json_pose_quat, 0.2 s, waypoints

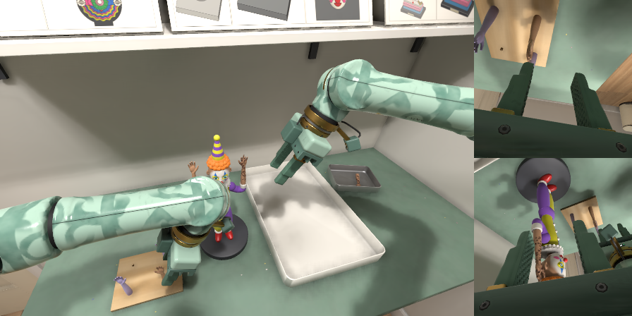R 450 -259 293, 16 42 -89, -94 35 -1, 44. L 411 18 146, 7 45 -89, -99 17 1, 42. Base. Camera 161 -34 599, 73 -31 -61, -39 -92 0
{"right": {"position": [0.450, -0.259, 0.293], "rotation": [0.192, -0.555, 0.799, 0.130], "gripper": 0.044}, "left": {"position": [0.411, 0.018, 0.146], "rotation": [0.176, -0.625, 0.744, 0.155], "gripper": 0.042}, "base": [0.000, 0.000, 0.000]}

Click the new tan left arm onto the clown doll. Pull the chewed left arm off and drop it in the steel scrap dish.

{"right": {"position": [0.479, -0.246, 0.292], "rotation": [0.195, -0.552, 0.800, 0.131]}, "left": {"position": [0.427, 0.009, 0.102], "rotation": [0.183, -0.589, 0.773, 0.147]}}
